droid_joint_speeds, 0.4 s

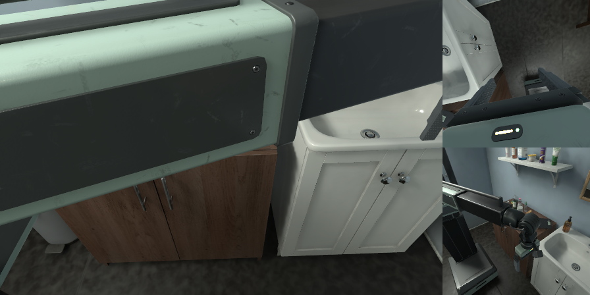R joints -19 251 0 -90 19, 778 255 233, 0 0 -100, 0 -100 0, 110. Torso joints 789. Camera 389 -64 587, -1 72 -69, 100 -2 -4

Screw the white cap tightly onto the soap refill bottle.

[-0.02, -0.014, 0.00, 0.00, -0.13, 0.35, -0.006]
